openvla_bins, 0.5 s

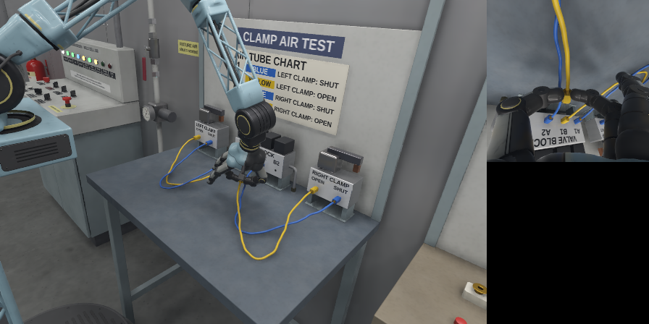R -9 63 1032, -15 63 76, -96 -27 4, 9, tips 0 -18 157, 30 95 176, 0 14 160, -30 96 176. Camera 577, 5 -90 -43

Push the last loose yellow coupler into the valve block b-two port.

174 120 153 124 191 164 0 128 128 128 128 128 128 128 128 128 128 128 128
